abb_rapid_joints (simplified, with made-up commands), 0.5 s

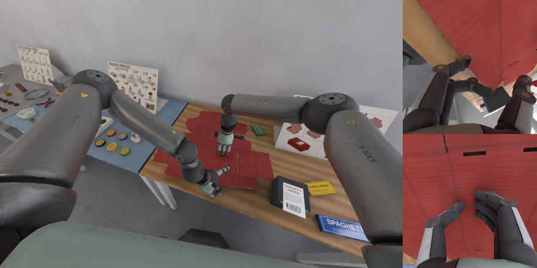R joints 92 8 -115 71 -67 10 -25, 587 -46 21, 0 0 -100, -100 0 0, 18, tips 0 -19 145, 23 17 146, 0 17 146, -23 17 146. L joints 97 19 -126 128 -35 -28 -30, 368 -26 27, 18 -40 -90, 80 -47 37, 60, tips 0 99 130, 23 3 139, 0 22 97, -23 0 140. Torso joints 697. Base. Camera 129 12 642, 66 9 -74, 14 -99 0
T_ROB_R: MoveAbsJ [92.4,7.5,-115.1,70.9,-67.1,9.9,-25.1], v10, fine, tool0;
T_ROB_R: g_MoveTo 18.3;
T_ROB_R: Set_thumb [0.0,-19.4,145.0];
T_ROB_R: Set_index [23.0,17.1,146.1];
T_ROB_R: Set_middle [0.0,16.6,146.1];
T_ROB_R: Set_ring [-23.0,16.6,146.1];
T_ROB_L: MoveAbsJ [97.1,19.3,-125.6,127.8,-35.5,-27.9,-29.5], v10, fine, tool0;
T_ROB_L: g_MoveTo 59.6;
T_ROB_L: Set_thumb [0.0,99.0,130.0];
T_ROB_L: Set_index [23.0,3.1,139.1];
T_ROB_L: Set_middle [0.0,21.6,97.5];
T_ROB_L: Set_ring [-23.0,0.5,140.4];
Set_torso [696.5];
Set_base [0.0,0.0,0.0];

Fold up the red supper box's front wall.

T_ROB_R: MoveAbsJ [91.1,7.2,-115.8,70.2,-66.2,9.4,-25.5], v20, fine, tool0;
T_ROB_R: g_MoveTo 26.5;
T_ROB_R: Set_thumb [0.0,-21.9,145.7];
T_ROB_R: Set_index [23.0,22.1,148.1];
T_ROB_R: Set_middle [0.0,22.7,148.1];
T_ROB_R: Set_ring [-23.0,21.5,148.1];
T_ROB_L: MoveAbsJ [97.8,16.0,-125.8,127.2,-38.5,-29.0,-28.6], v30, fine, tool0;
T_ROB_L: g_MoveTo 59.8;
T_ROB_L: Set_thumb [0.0,98.7,130.5];
T_ROB_L: Set_index [23.0,2.3,139.3];
T_ROB_L: Set_middle [0.0,21.5,97.4];
T_ROB_L: Set_ring [-23.0,1.3,139.8];
Set_torso [695.6];
Set_base [-0.1,-0.1,0.0];
